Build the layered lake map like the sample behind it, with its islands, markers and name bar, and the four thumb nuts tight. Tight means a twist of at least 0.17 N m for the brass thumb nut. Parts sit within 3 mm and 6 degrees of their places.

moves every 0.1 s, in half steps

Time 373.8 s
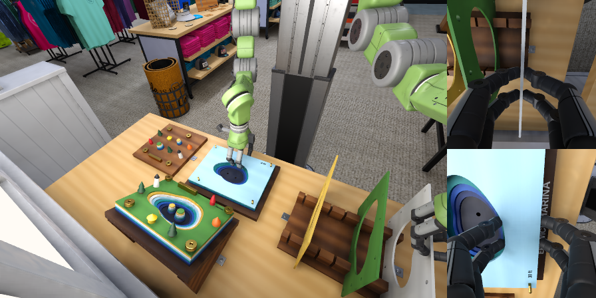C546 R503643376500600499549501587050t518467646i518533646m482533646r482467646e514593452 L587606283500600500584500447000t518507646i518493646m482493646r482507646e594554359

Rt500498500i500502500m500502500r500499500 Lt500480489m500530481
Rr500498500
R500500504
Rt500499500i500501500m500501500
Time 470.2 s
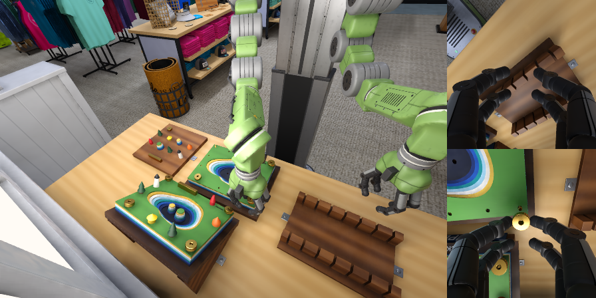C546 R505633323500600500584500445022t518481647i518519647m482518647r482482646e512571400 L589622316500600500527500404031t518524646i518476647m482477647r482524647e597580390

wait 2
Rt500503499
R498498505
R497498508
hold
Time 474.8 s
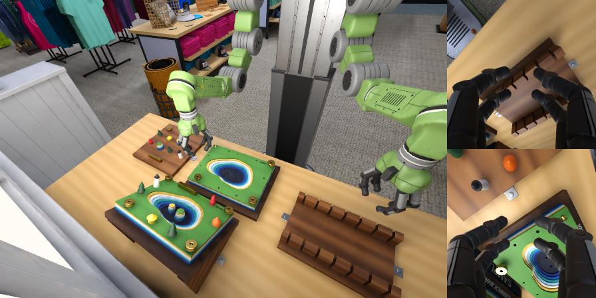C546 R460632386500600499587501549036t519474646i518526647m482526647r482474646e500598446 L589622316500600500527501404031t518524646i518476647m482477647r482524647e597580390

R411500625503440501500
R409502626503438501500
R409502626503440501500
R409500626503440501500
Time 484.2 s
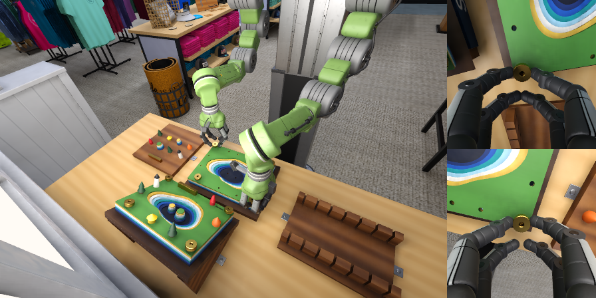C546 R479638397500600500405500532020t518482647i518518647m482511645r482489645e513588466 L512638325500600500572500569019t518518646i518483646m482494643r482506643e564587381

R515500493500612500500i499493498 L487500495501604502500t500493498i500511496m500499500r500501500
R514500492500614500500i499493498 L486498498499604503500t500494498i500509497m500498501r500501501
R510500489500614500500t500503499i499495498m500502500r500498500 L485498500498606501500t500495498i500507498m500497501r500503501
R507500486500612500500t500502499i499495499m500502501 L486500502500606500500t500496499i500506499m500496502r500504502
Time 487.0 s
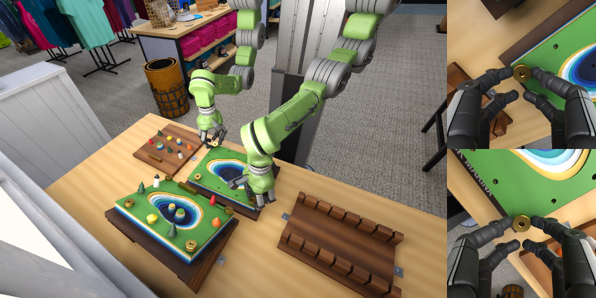C546 R476638397500600500413500451023t519481647i518520647m482509644r482490644e510604460 L513638330500600500461500592023t519520647i518481647m482488645r482511645e567573386

R496498500500472500500t500497500i500502500m500504500r500496500e498500496 L499498507500472500500t500503500i500497500m500496501r500504501e498492501
R495500498500446500500t500497500i500503500m500504500r500496500 L497498508500446500500t500502500i500497500m500496500r500504500
R492498492500420500500t500498500i500502500m500508502r500493502 L493498510500420500500i500498500m500496500r500504500
R492498488501402502500m500508502r500493502 L490500513500402500500m500495501r500506501
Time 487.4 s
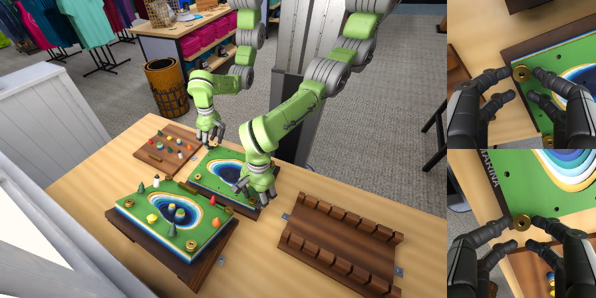C546 R475638396500600500436500423029t519478647i518522647m482514644r482485644e509603459 L512638332500600500431500572029t519522647i518478647m482483645r482516645e567574387

R494498487499394503500m500508502r500493502 L487500510500394500500m500495501r500506501
R496500486500394500500 L486498508500394500500m500496501
R501500487500394500500m500503501r500497501 L486498504500394500500
R504498485500394500500m500502501 L487500501500394500500
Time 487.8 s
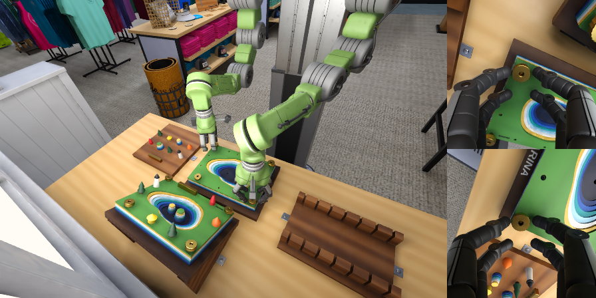C546 R474638393500600500509500400029t519477647i518523647m482521646r482479646e509600458 L509638333500600500400500503029t519522647i518477647m482479646r482521646e565577387

R507498486500394500500 L486498498500394500500
R510498487500394500500 L487498495500394500500
R513498490500394500500 L488498492500392500500r500501501
R514498492500394500500 L490498491500394500500
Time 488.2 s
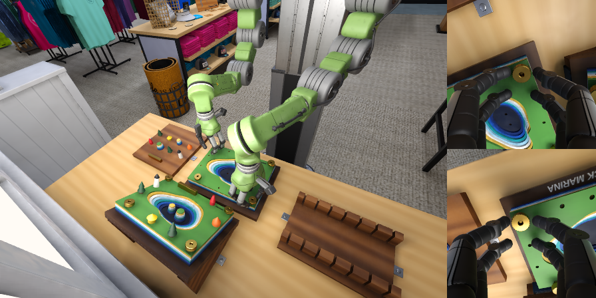C546 R475638390500600500576500436029t519477647i518523647m482522647r482478646e509596456 L506638332500600500428500431029t519522647i518477647m482478646r482522646e562579385

R515498495500394500500 L492498488500394500500
R517500499500394500500 L496498486500394500500
R518500501500394500500 L500498485500392500500
R519498503500394500500 L502498486500392500500
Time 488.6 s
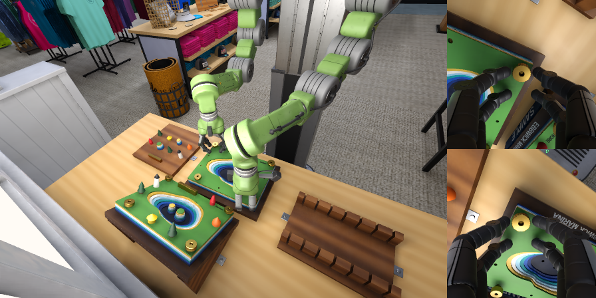C546 R479639389500600500600500508029t519477647i518523647m482522647r482478646e510593457 L504638329500600500497500400029t519522647i518477647m482478646r482523647e560581382

R516498506500394500500 L507498486500394500500
R516500511500394500500 L510500487500396500500
R515500513500394500500 L510498487498394501500
R511498515500394500500 L511498491500392500500
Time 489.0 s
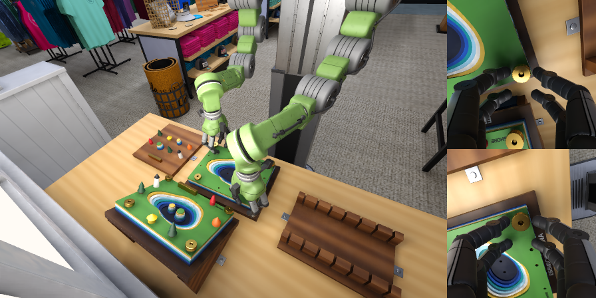C546 R482639390500600500564500577029t519477647i518523647m482522647r482478646e512590460 L506638326500600500569500428029t519522647i518477647m482478646r482523647e560583380

R507498516500394500500 L515498493500394500500
R505498517500394500500 L518498496500394500500
R503500516500394500500 L520500500500394500500
R500500515500404500500t500504500i500495500m500496500r500504500 L516500502500402500500t499495500i500505500m500503501r500495500
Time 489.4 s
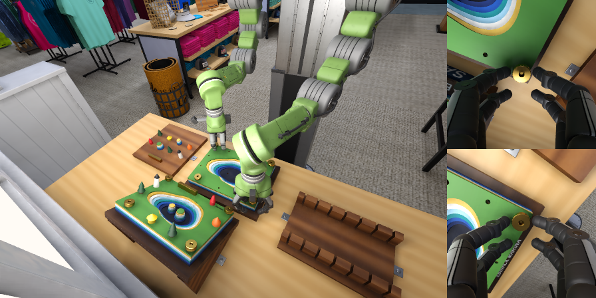C546 R483639394500600500491500600029t519477647i518523647m482522647r482478646e513587464 L509638324500600500600500498029t519522647i518477647m482478646r482523647e562586380

R498498514500424500500t500505500i500494500m500495500 L512498503500422500500m500504501r500494500
R498498510500446500500t500505500m500495500r500504500e501502502 L508498503500448500500t500495500i500505500
R500498504500474500500t500504498i500493497m500494498r500506498 L505498502500476500500t500496499i500506498m500506498r500494498
Rt500511495i500483493m500485494r500515494e498506496 Lt500489496i500516494m500515494r500485494e499492498
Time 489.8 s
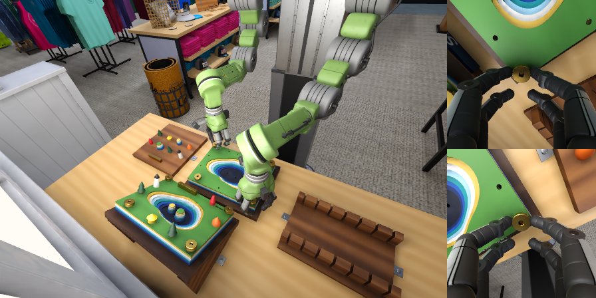C546 R482638395500600500452500588022t519481647i518519647m482517646r482483646e513587465 L511638325500600500592500538022t518518647i518481647m482483647r482517647e563588381

R501498502500500500500t500517492i500474488m500477489r500523489 L501498502500500500500t500486494i500521491m500519492r500481492
Rt500518492i500474488m500479490r500521490 Lt500489495i500517493m500511495r500488495
R503498501t500519492i500473487 Lt500489496i500514495m500503499r500497499
R502498499500508500500t500518493i500474489m500488495r500512495 L501498502500508500500t500493498i500509497m500497501r500503501
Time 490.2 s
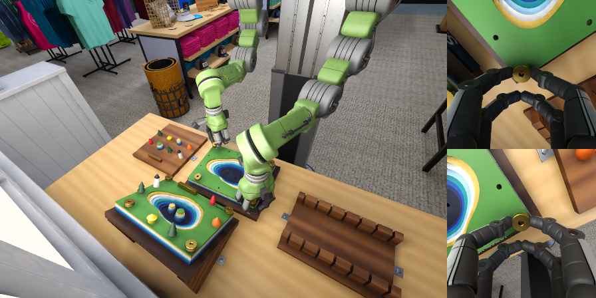C546 R482639395500600500452500588019t519483646i518517646m482505641r482495641e513587465 L511638325500600500592500538019t518517646i518482646m482493642r482506642e563587381

R503498497500528500500i500475489 L497498499500528500500t500494499i500508498m500496502r500504502
R504496494500554500500t500516494i500476490m500489496r500510496 L493498499500554500500t500495499i500507498m500495502r500505502
R504498489500580500500t500514495i500479491m500492497r500508497 L489498500500582500500t500496499i500506499m500495502r500504502
R502498486498598501500t500512496i500482493m500496498r500504498 L486498502500600500500i500505499r500504502
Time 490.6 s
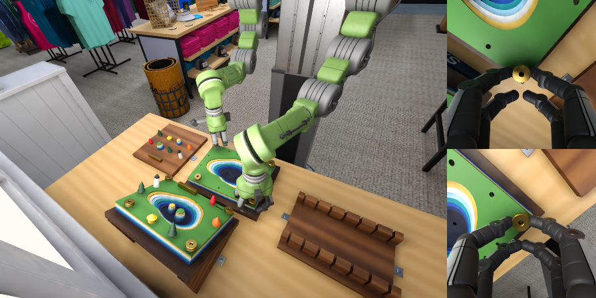C546 R483639394500600500487500599019t519483646i518517646m482506643r482494642e513589464 L509638324500600500600500502021t518518647i518481647m482489644r482510644e562585380

R500498485498604501500t500509497i500486495m500499499r500501500 L485498507500606500500t500497499i500504499m500497501r500503501
R496498486500606500500t500507498i500490497m500502501r500498501 L486498508500608500500m500497501r500503501
R492498488500606500500t500505498i500492497m500504501r500496501 L488500512501608502500
R491498489500606500500t500504499i500494498m500506502r500495502 L490498513501606502500t500497499i500503499m500498501
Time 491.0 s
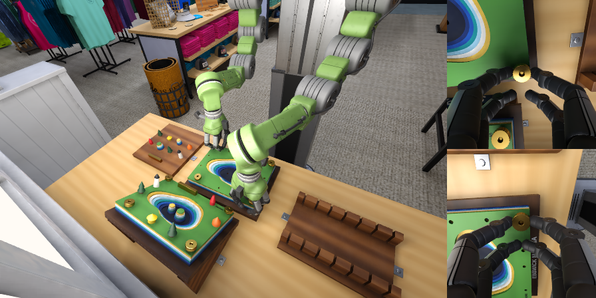C546 R482638391500600500560500580020t518482647i518518647m482508643r482492643e511592460 L506638326500600500572500430021t518518647i518481647m482485646r482514646e560583380

R490498491500604500500t500503499i500495498m500506502r500494502 L494498516498606501500r500502500
R487500495500606500500t500504499i500494498m500503501r500497501 L497500517498608501500
R486500498500606500500t500506498i500491497m500499500r500501500 L499500518500608500500m500499500
R485498500500604500500t500507497i500489496m500496498r500504498 L502498519500608500500i500505499m500501500r500499500
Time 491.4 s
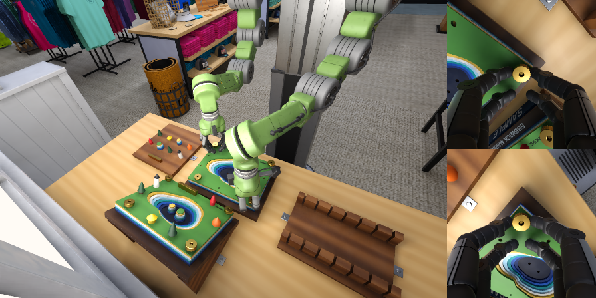C546 R479639389500600500599500514021t518482647i518518647m482512645r482488645e510596457 L504638329500600500501500400021t519518647i518481647m482484646r482515646e560581382

R486498502500604500500t500508497i500488496m500495498r500505498 L505498517500606500500t500495498i500507498m500503499r500497499
R485498507500606500500 L509500516500608500500t500494498i500508498m500504499r500496499
R487498510500606500500t500508497i500487495m500497499r500503499 L511498515500608500500t500495498i500507498m500502499
R490500511500606500500 L515498513500608500500t500496499i500506498r500499500
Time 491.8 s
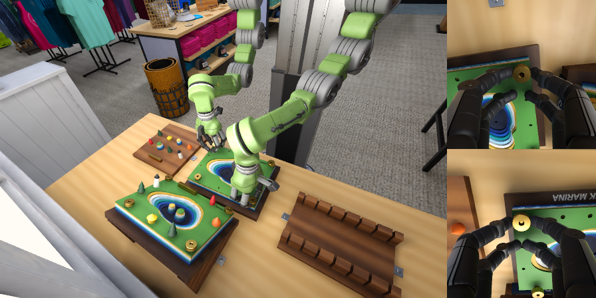C546 R475638390500600500581500441020t518482646i518518647m482508643r482492643e508599456 L506638332500600500429500429021t519518647i518481647m482487645r482512645e562580385

R490500513500606500500i500488496m500499500r500501500 L516500511500608500500i500505498m500499500r500501500
R494498516500604500500t500507497i500489496m500501500r500499500 L517500508500606500500t500497499i500504499m500498501r500502501
R497498517500604500500t500507498 L517498503500606500500
R499500518500604500500i500490497 L518500501500608500500
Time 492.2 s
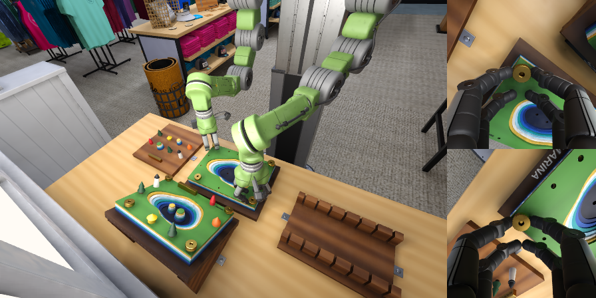C546 R474639393500600500516500401020t518482646i518518647m482508643r482492643e508603457 L509638333500600500400500501021t519518647i518481647m482486646r482513646e565579387

R504498518500604500500t500508498i499488496m500499500r500501500 L518500496500608500500
R505498517500606500500t500509497i499487495m500498499r500502499 L517498495500608500500m500499500r500501500
R509500516500606500500t500508497i499487496m500498500r500501500 L515498493500606500500
R510498513500598500500t500505498i500492498m500499500 L512500492500598500500t500498499i500502499
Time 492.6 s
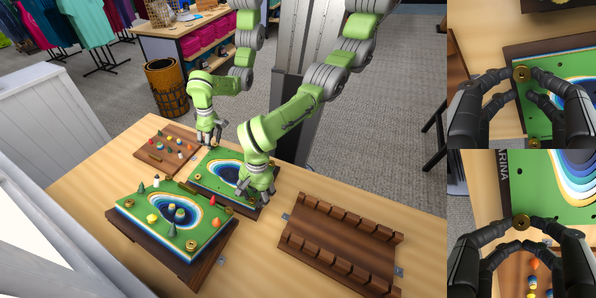C546 R474639396500600500442500418020t518482647i518518647m482507643r482493643e509604459 L512639332500600500430500572021t519518647i518481647m482485646r482514646e567576387

R509498511500578500500t500501500i500499500m500501500 L509498491501580502500t500499500i500501500m500501500r500499500
R508500508500552500500t500499500i500501500m500502500r500499500 L506498493501554502500t500501500i500499500m500499500r500501500
R503500503500524500500t500498500i500502500m500503500r500498500 L503498497500526500500t500502500i500498500
R500498500500498500500i500502499m500503500r500497500 L501498502500500500500t500502500i500497500m500497500r500503500
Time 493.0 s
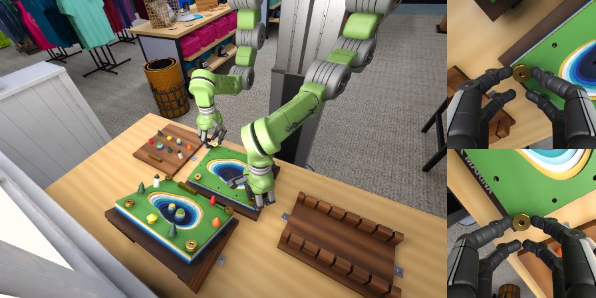C546 R476639397500600500415500448023t518481647i518520647m482508643r482492643e510604461 L513639330500600500465500594023t519519647i518480647m482485646r482514646e567575386

R497498499500472500500t500498499i500502499m500503500r500496500 L499498507500472500500t500503500i500497500m500497500r500503500
R497500497500446500500t500497500i500503500m500504501r500496501 L498500510500446500500t500503500i500497500m500495500r500506500
R494500492500420500500i500502500m500505501r500494501 L494500511500420500500i500499500
R492498488500402500500t500499500m500507502r500493502 L491498510500402500500m500496501r500505501
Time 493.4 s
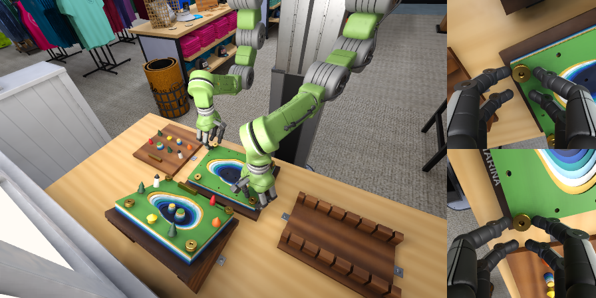C546 R475639396500600500439500421029t518477647i518522647m482513644r482487644e510603460 L512639332500600500434500575030t519523647i518477647m482480646r482520646e567577387

R494498487500394500500m500508502r500492502 L489498509500394500500t499500500
R498498486500394500500m500507502r500494502 L486498508500392500500
R501498487500394500500r500495502 L485498507499394498500i500501499m500499500
R504498485500394500500m500503501 L486498502499394498500
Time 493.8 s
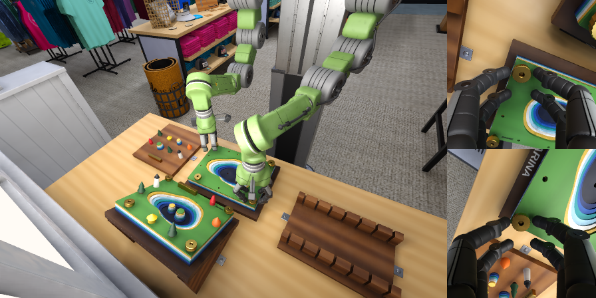C546 R474639393500600500512500401029t518478646i518523646m482521646r482479646e508599458 L509639333500600500400500507030t518523647i518477647m482478647r482522647e565580387

R507500486498394501500 L485498500500394500500
R510498487498394501500 L485498496500394500500
R513498490500394500500 L488498492500394500500
R515498493501394502500 L491498491500394500500
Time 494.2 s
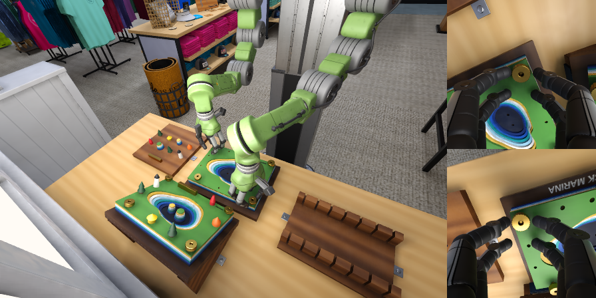C546 R475639390500600500579500439029t518478646i518523646m482522646r482478647e509596456 L506638332500600500424500435029t518523647i518478646m482477647r482522647e562581385

R517500495500394500500 L493500490500394500500
R519500498500394500500 L494498487498394501500
R518498501500394500500 L498498486498394501500
R518498505500394500500 L502498486500394500500
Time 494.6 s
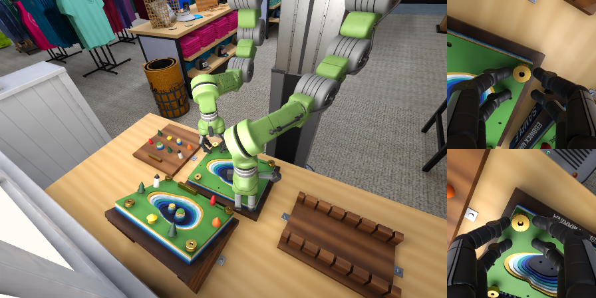C546 R479639389500600500599500512029t518478646i518523646m482522646r482478647e510593457 L504639329500600500493500400029t518523647i518478646m482477647r482522647e560583382

R517498508500394500500 L504498485500394500500
R514498511500396500500 L507498486500394500500
R512500512500394500500 L512498488500394500500
R510500513500394500500 L513498490500392500500
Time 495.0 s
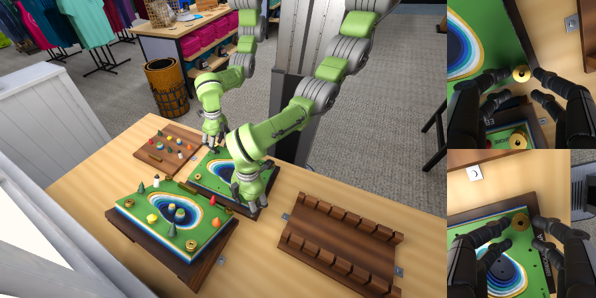C546 R482639391500600500561500579029t518478646i518523646m482522646r482478647e512590460 L506638326500600500565500424029t518523647i518478646m482477647r482522647e560584380

R509498516500394500500 L515500493500394500500
R505498517500394500500 L515498495500394500500
R502500519500394500500 L518498496500394500500
R499498518500402500500t500504500i500496500m500496500r500505500 L517498499500402500500t500494500i500504501m500505500r500495500
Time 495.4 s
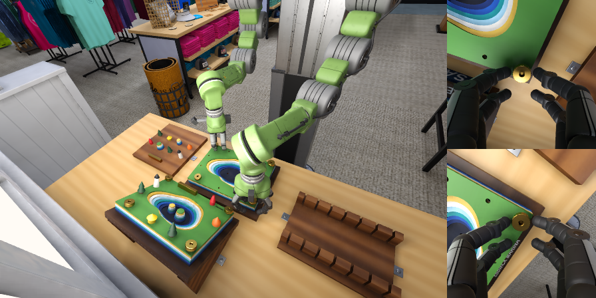C546 R483639394500600500488500599029t518478646i518523646m482522646r482478647e513587464 L509638324500600500600500493029t518523647i518478646m482477647r482522647e561587380

R498498514500422500500i500495500 L514500502500422500500
R500500509500448500500t500504500m500496500e501500502 L509498505500448500500i500505500m500505500r500495500
R500500504500474500500t500501499i500498499r500502499e499506498 L503498503500474500500t500495498i500507497m500507498r500493498
Rt500507497i500489496m500490496r500510496 Lt500489495i500517493m500515494r500485494
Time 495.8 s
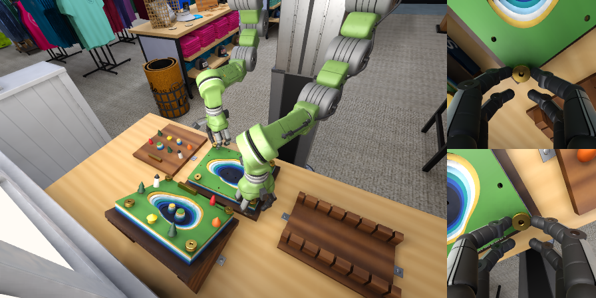C546 R482639396500600500448500586023t518481646i518519647m482518646r482483647e514586466 L510639325500600500594500534022t518518647i518481647m482483646r482517647e563589380

Rt500514494i500479491m500481492r500520491 L501498502t500487494i500518492m500516493r500484493
Rt500518492i500474488m500476488r500524488 Lt500489496i500514495m500509496r500491496
R502498499500510500500m500484492r500517492 L501498502500510500500t500491497i500512496m500501500r500499500
R503496497500530500500t501519493i500474488m500486494r500514494 L497498499500528500500t500492497i500511496m500499500r500501500
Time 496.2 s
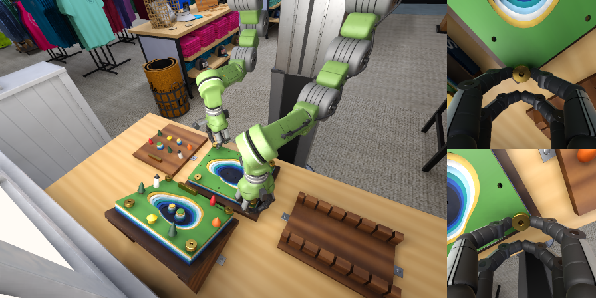C546 R482639396500600500451500587019t518482645i518517646m482506641r482495641e514586465 L510639325500600500595500532020t518517646i518482646m482493642r482506642e563589380

R506496493498554501500 L494496501498554501500t500493498i500510497m500498501r500501501
R504496489498580501500 L487496501498580501500t500494498i500509497m500498501r500502501
R502498486500598500500t500517493i500476489m500488494r500511494 L486498504500598500500m500498501r500502501
R500498485500606500500t500514494i500480492m500492496r500508496 L487498506500606500500t500494498i500507497m500497501r500503501
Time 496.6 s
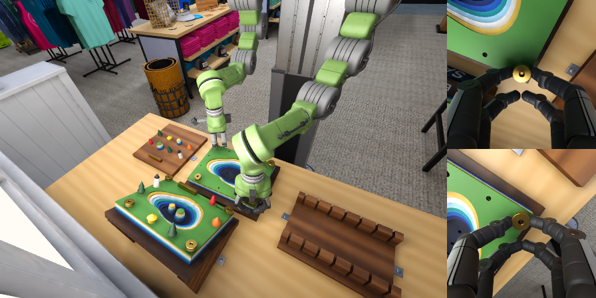C546 R483639393500600500502500600019t519483646i518518646m482506642r482495642e513589463 L508639324500600500598500479020t518518647i518482647m482491643r482508643e561587380

R495498485500606500500t500511496i500483494m500496498r500504498 L487498510500606500500t500495498i500506498m500497501r500503501
R492498486500606500500t500510496i500486495m500498499r500502499 L490498511500604500500
R491498489500606500500t500508497i500487496m500499500r500501500 L491498515500604500500t500494498i500509497m500501500r500500499
R490498491500606500500t500507497i500488496m500500501r500500501 L494498516500606500500t500492497i500512496m500504498r500496498
